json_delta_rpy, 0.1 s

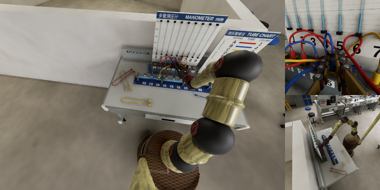R 751 -43 131, 91 37 -16, 38 -93 3, 12. Base. Camera 38 197 755, 50 5 -87, 10 -100 0

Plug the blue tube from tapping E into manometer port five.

{"arm": {"position": {"x": 0.1, "y": 0.0, "z": 3.0}, "rotation": {"roll": 0.1, "pitch": -0.2, "yaw": 0.1}, "grip": 0.00}}
